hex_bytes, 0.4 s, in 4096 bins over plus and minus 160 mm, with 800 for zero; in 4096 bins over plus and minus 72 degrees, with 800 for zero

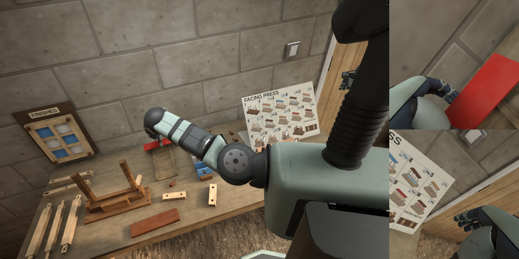R 592 452 745, 0 100 0, 23 -1 97, 81, tips 13 -10 103, 18 89 104, 3 90 105, -11 90 102. L -281 713 841, 1 100 2, 28 2 -96, 52, tips 13 -6 105, 20 -70 105, 5 -71 105, -8 -35 51. Base. Camera 779, -7 61 79, 99 12 0

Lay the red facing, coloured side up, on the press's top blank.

7FB7FD7FF800800800000800800800800800800800800800800800800BB2A39538800800800895800800800800800800800800800800800800800800800
